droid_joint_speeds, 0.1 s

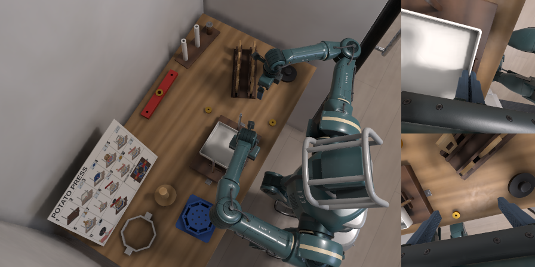R joints 105 93 -89 125 -82 103 -130, 309 -398 158, 1 0 -100, -30 -95 -1, 110. L joints 106 -6 -105 94 -74 73 -10, 336 -108 82, -1 1 -100, -96 27 1, 2. Torso joints 339. Base. Camera 340 364 1607, 11 -32 -94, -96 -26 -3

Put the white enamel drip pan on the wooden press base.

[0.00, 0.00, 0.00, 0.00, 0.00, 0.00, 0.00, 0.00, -0.02, 0.01, -0.05, 0.09, -0.08, -0.08, 0.08, 1.00, 0.000, 0.000, 0.000, 0.00]
